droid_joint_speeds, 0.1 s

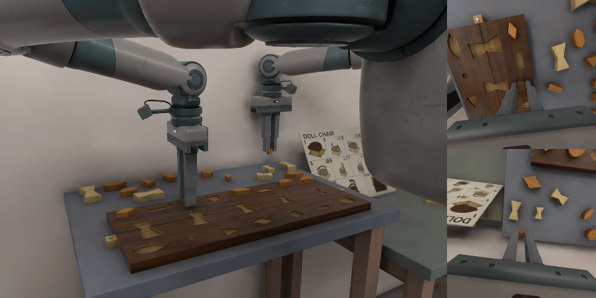R joints 87 23 -97 60 91 -81 37, 769 -202 61, 1 0 -100, 0 100 0, 16. L joints 91 38 -108 114 83 -74 -13, 535 170 34, 0 0 -100, 100 -1 0, 24. Torso joints 643. Base. Camera -144 419 318, 87 -43 -23, -44 -90 0

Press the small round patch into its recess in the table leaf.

[0.01, 0.05, -0.01, 0.30, -0.03, 0.01, 0.26, 0.95, 0.01, 0.00, 0.00, 0.01, 0.00, -0.01, 0.01, 0.90, 0.001, 0.000, 0.000, 0.00]
